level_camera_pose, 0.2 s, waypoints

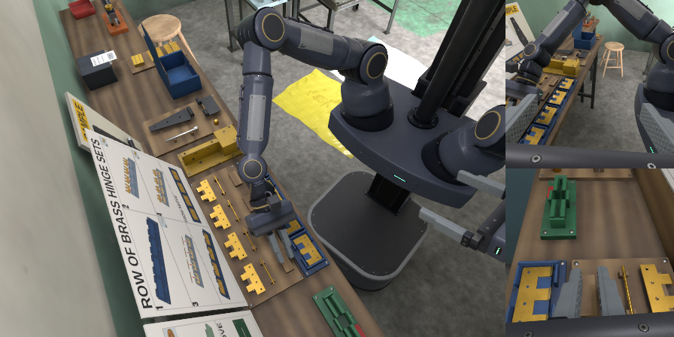R 31 769 277, 32 61 -73, -88 -10 -46, 16. L 312 523 290, -62 29 73, 77 4 64, 110. Base. Camera 824, -5 82 57, 100 6 0
R508692319532561427412490454016 L578631322438529573577504564110 B500500500

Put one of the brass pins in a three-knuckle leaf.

R500694315528560425413484454016
